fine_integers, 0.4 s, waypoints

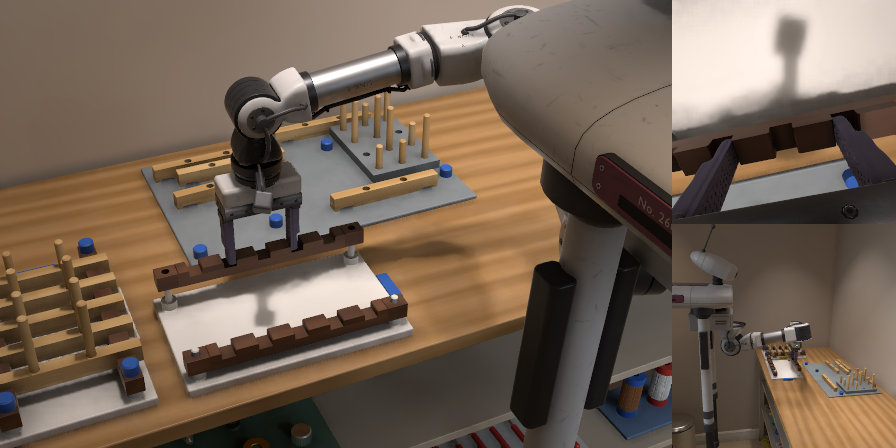R 644 272 79, 1 0 -100, 2 100 0, 80. Base. Camera -380 593 855, 76 -32 -57, -39 -92 0
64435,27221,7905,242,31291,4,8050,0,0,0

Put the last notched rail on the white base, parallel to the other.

64440,27222,7064,242,31283,27,7052,-7,0,0
